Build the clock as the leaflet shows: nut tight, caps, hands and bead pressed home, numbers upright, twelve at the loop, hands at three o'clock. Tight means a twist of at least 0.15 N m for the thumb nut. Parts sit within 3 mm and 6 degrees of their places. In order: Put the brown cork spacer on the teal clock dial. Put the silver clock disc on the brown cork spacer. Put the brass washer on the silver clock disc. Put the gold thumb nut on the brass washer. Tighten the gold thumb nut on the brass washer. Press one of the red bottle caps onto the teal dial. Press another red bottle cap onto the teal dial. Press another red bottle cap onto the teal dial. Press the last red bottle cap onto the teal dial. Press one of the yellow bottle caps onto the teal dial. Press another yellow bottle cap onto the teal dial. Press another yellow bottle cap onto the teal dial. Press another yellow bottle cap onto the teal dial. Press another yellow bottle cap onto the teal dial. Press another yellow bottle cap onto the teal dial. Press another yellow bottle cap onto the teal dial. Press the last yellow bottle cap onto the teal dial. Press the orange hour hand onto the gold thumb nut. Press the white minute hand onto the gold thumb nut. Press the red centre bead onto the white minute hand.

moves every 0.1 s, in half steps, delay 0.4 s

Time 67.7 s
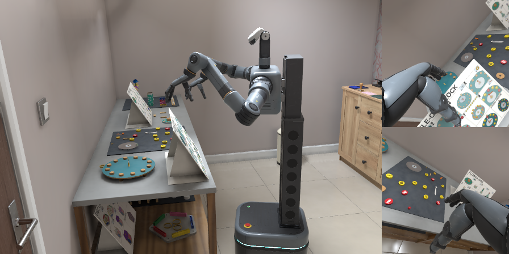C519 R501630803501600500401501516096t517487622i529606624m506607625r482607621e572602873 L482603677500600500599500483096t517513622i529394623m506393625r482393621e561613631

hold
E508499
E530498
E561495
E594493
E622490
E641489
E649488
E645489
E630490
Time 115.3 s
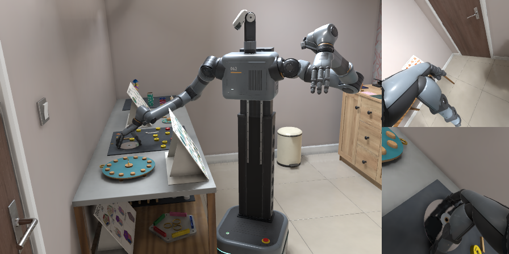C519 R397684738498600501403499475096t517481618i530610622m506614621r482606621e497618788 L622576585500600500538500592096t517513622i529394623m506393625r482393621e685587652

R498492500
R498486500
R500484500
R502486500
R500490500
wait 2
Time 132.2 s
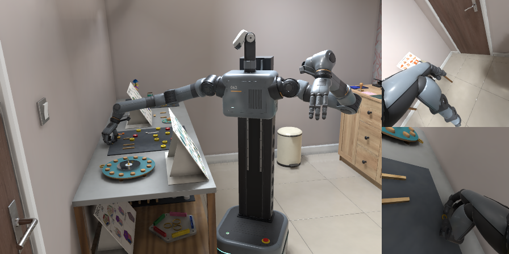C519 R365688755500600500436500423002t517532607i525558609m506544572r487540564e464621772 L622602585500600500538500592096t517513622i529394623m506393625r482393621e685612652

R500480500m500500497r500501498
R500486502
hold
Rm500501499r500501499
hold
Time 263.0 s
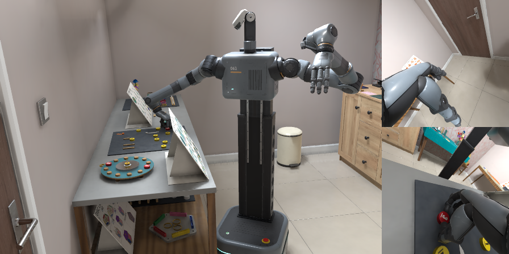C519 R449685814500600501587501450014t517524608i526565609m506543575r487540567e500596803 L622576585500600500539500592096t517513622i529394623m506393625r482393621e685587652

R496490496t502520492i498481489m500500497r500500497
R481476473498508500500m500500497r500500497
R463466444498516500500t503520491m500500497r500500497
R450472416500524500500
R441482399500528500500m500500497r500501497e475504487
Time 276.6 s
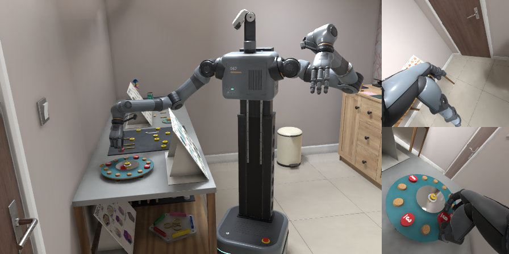C519 R398667671500600500492500400013t517526609i526565609m506545565r487542558e469621746 L622576585500600500538500592096t517513622i529394623m506393625r482393621e685587652

hold
hold
Re487480519
Re472456537
R498500502e466440544
Re466436536
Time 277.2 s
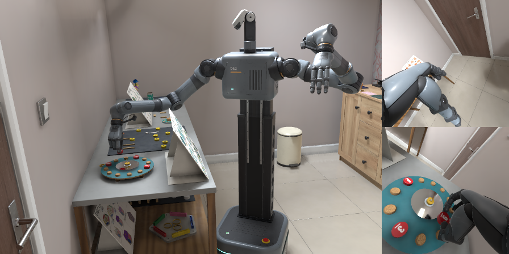C519 R398667668499600499491499400013t517526609i526565609m506545564r486543557e469621745 L622576585500600500539500592096t517513622i529394623m506393625r482393621e685587652

Re469432527
R500498500e471430519
Re472430511
Re474430503
Re478432497
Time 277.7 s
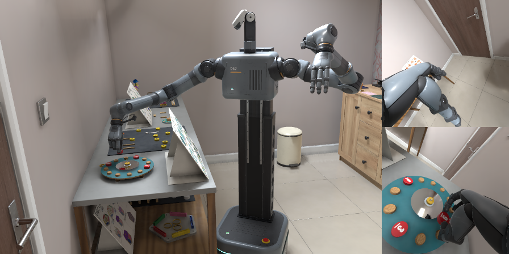C519 R398667668499600500491500400013t517526609i526565609m506545564r486543557e463610752 L622576585500600500539500592096t517513622i529394623m506393625r482393621e685587652

Re482438491
Re483444485
Re487448483
R498498500e491460484
Re496478490
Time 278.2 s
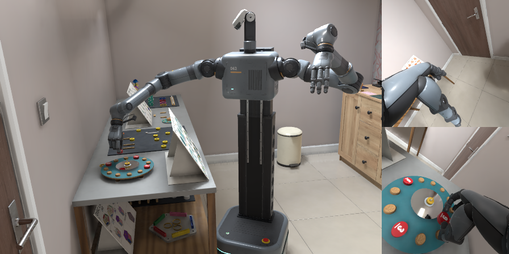C519 R399667668500600500491500400013t517526609i526565609m506545564r486543557e455591755 L622576585500600500539500592096t517513622i529394623m506393625r482393621e685587652

hold
hold
R500500502
Rt505521490m500500499r500500499
hold
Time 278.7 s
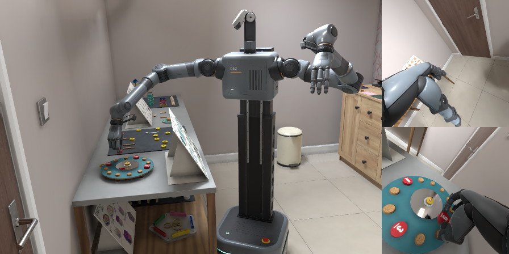C519 R398667668500600499491499400013t517526609i526565609m506545564r486543557e452580751 L622576585500600500538500592096t517513622i529394623m506393625r482393621e685587652

Re498480492
Re495472486
R498496498e495472484
Re498482490
Re496480490
hold
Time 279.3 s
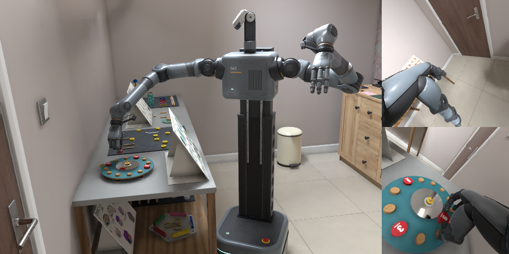C519 R399667668500600500492500400013t517525609i526565609m506545563r486543556e452578750 L622576585500600500539500592096t517513622i529394623m506393625r482393621e685587652

R500498500
R502500500500500500500
hold
hold
hold
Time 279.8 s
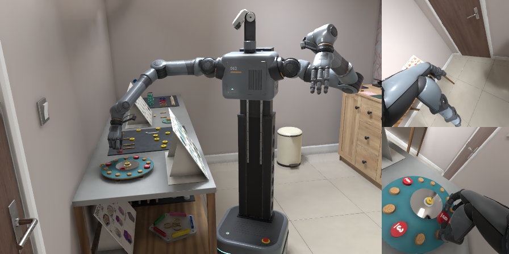C519 R398667668500600499491499400013t517525609i526565609m506545563r486543556e451573747 L622576585500600500539500592096t517513622i529394623m506393625r482393621e685587652

R500500490
R499498474500502500500
R500500450500504500500e495512468
R501502428500504500500e494518452
R504502408500506500500
R509506397500506500500
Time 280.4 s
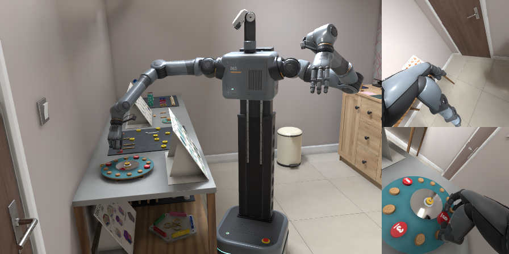C519 R398667667500600499491499400013t517525609i526565609m506545563r486543556e451574746 L622576585500600500539500592096t517513622i529394623m506393625r482393621e685587652

R512516399500506502500
R512528407500506502500
R513534425500506500500
R511534441
R506528464500502502500
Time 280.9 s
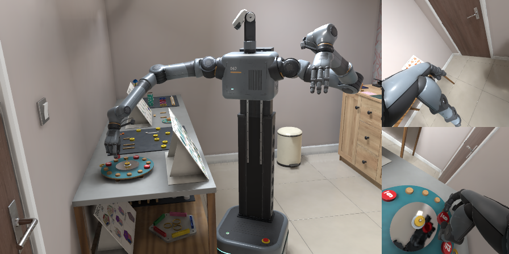C519 R399667647500600500487500401013t517525609i526565609m506545563r486543556e450579733 L622576585500600500538500592096t517513622i529394623m506393625r482393621e685587652

R505518480
R502510492
hold
hold
hold
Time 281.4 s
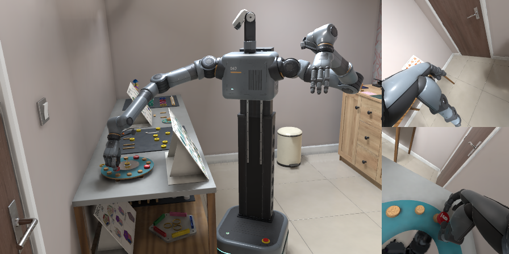C519 R402675629500600500483500401013t517525609i526565609m506545563r486543556e454589717 L622576585500600500538500592096t517513622i529394623m506393625r482393621e685587652

R500500502
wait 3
R504506498
R506514498500498500500
R506518498
R502518500
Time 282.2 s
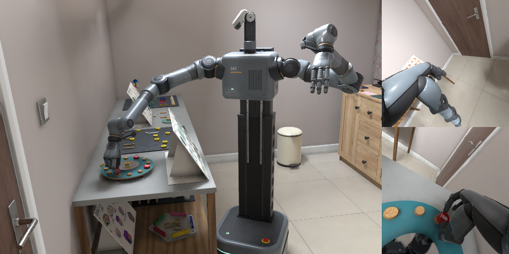C519 R403676628500600500483500401013t517525609i526565609m506545563r486543556e454590716 L622576585500600500539500592096t517513622i529394623m506393625r482393621e685587652

R500514500
R500510500
R500512500
R500516502
R500522502
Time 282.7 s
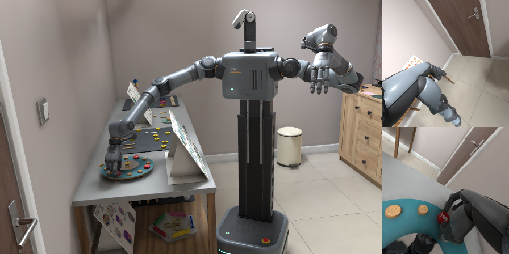C519 R404680628500600500484500401013t517526609i526565610m506545563r486543556e455592714 L622576585500600500539500592096t517513622i529394623m506393625r482393621e685587652

R502528502
R502534504502498498500
R500540504t503520491
R500540504
hold
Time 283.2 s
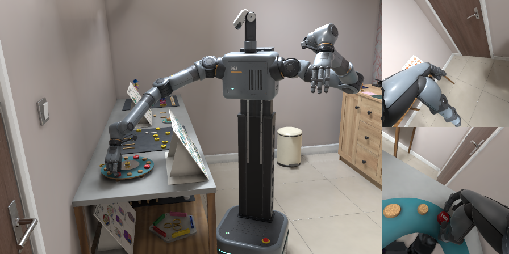C519 R403681628499600499484499401013t517526608i526565609m506545563r486543556e456595712 L623576586499600499539501592096t517513622i529394623m506393625r482393621e685587652

hold
hold
R500528502t501510497i499489496
R500518502t500500501i500499500
R500510502t500499500i500501500e496488508
R500502502502500500500i500501500
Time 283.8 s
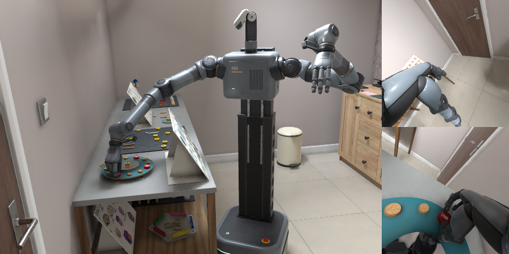C519 R403682628500600498484498401013t517526607i526566608m506545563r486543556e457596711 L623576586499600499539501592096t517513622i529394623m506393625r482393621e685587652

R500498502t500498500
Rt500498500i500502500
Rt500495500i500507500m500499503r500499502
Ri500506501m500499507r500499505
Rt500497501m500498507r500499505
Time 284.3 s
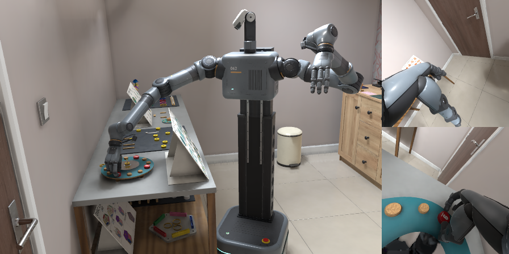C519 R403682628500600500484500401014t517525607i526567608m506545563r486543556e456594713 L622576585500600500538500592096t517513622i529394623m506393625r482393621e685587652

Rt501499501m500500507r500499505
R500492500m500500505r500499505
R500480502500502500500t500498500i500502500r500499505
R491476516500514500500t500498500m500500502r500499504
R481480533500528500500
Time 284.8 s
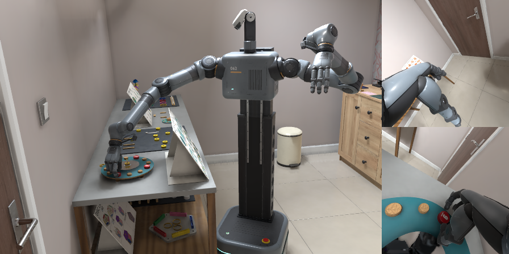C519 R403682628500600500484500401021t517520607i526573609m506543569r487542560e456593713 L622576585500600500538500592096t517513622i529394623m506393625r482393621e685587652

R476488545500538500500
R474492547500540500500
R476496547498540498500
R478496547498542498500
R476498553500546498500
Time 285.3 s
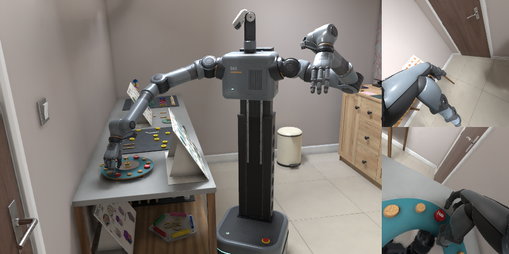C519 R401677633500600500471500404025t517518608i527575609m506543574r487540567e452586721 L622576585500600500539500592096t517513622i529394623m506393625r482393621e685587652

R473498563500554500500
R465498580498566500500
R460496596498576500500
R459494610498582500500e500478542
R461494614498582500500e502476536
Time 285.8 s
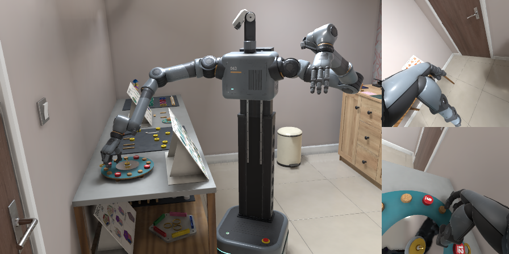C519 R394676646501600501436501423025t517518608i527575609m506543574r487540567e450582732 L622576585500600500539500592096t517513622i529394623m506393625r482393621e685587652

R463496618500582498500e501482528
R467498622500582498500e501484522
R473498621500580498500
R478500625500576498500
R484500625500572498500
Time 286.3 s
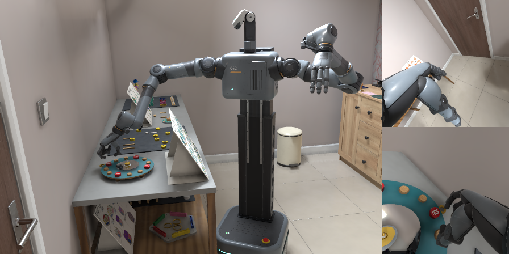C519 R384675674501600499401501484025t517518608i527575609m506543574r487540567e451578743 L622576585500600500539500592096t517513622i529394623m506393625r482393621e685587652

R488502625502568500500
R492502626502566500500
R498504626500562498500
R502502626500556498500
R507504624502552498500
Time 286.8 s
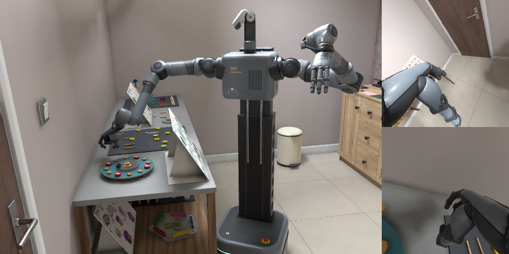C519 R378675703501600497411502546025t517518608i527575609m506543574r487540567e451574748 L622576585500600500538500592096t517513622i529394623m506393625r482393621e685587652

R512504626502548498500
R515504623500544500500
R519504623500540500500
R525504623502536500500
R529504621502532500500
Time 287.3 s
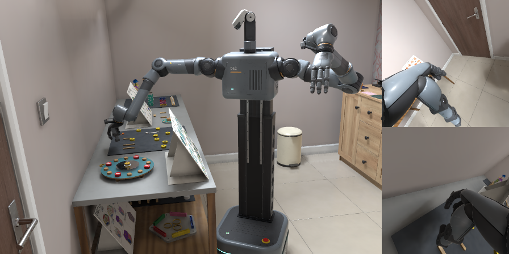C519 R377676737501600498449502586025t517518608i527575609m506543574r487540567e453571753 L622576585500600500539500592096t517513622i529394623m506393625r482393621e685587652

R535506619500528498500
R539506620500524498500
R541506616500520500500
R545506616502518500500
R545506608502514500500
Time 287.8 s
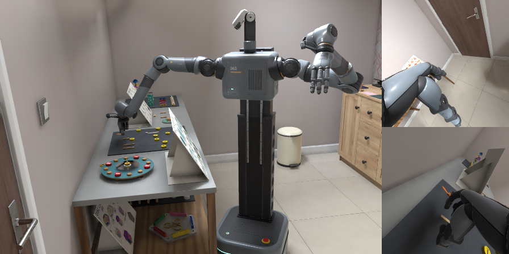C519 R384677774500600498485502599025t517518608i527575609m506543575r487540567e455567759 L622576585500600500539500592096t517513622i529394623m506393625r482393621e685587652

R540506592502510500500
R533508571
R524510549500502498500
R515510527500502498500
R507504512
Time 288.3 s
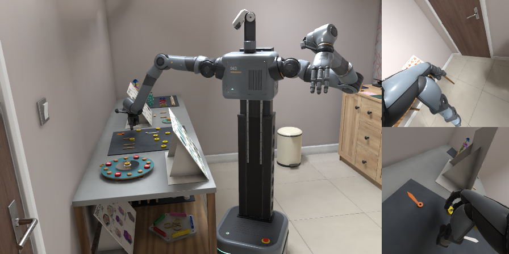C519 R394679802500600498501502600025t517518608i527575609m506543575r487540567e456565763 L622576585500600500539500592096t517513622i529394623m506393625r482393621e685587652

hold
R500500500
hold
hold
hold
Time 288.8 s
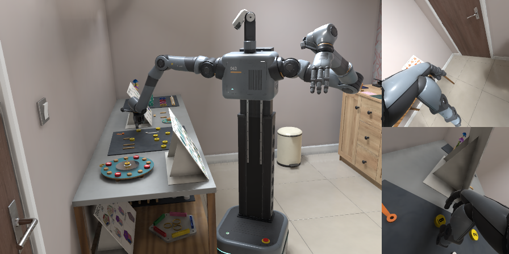C519 R400681814500600498504502600025t517518608i527575609m506543575r487540567e457566765 L622576585500600500539500592096t517513622i529394623m506393625r482393621e685587652

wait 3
R504512498502502500500e496510492
R506522498t500502500i500497500
R502528496502502502500t501504500i500496499r500500499
R500524502t500502500i500498500r500499500
R502516500t500504500i500495500r500500501
Rr500500501
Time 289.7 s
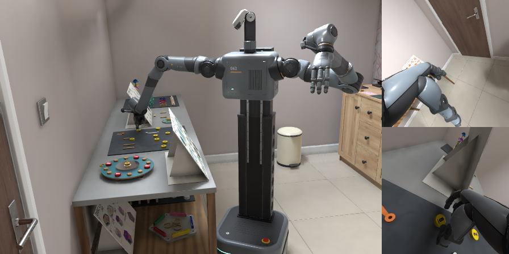C519 R400682813500600499505501600025t517518608i527575609m506543575r487540567e457567764 L622576585500600500539500592096t517513622i529394623m506393625r482393621e685587652

Rt500503500i500495500
Rt500503500i500495500
Ri500495500
Rt500503500i500495500
Rt500502499i500497498r500500499
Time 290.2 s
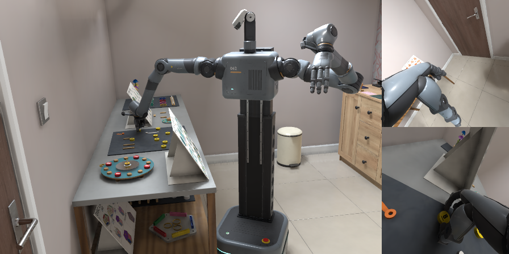C519 R401687813499600500506500600016t517523608i526568609m506543575r487540567e456571764 L622576585500600500538500592096t517513622i529394623m506393625r482393621e685587652

R500500500m500500499r500500498
R500496500t501505498i500495498m500500498r500500497
R496490496
R481474473500498500500i500494498m500500497r500501498
R463464444
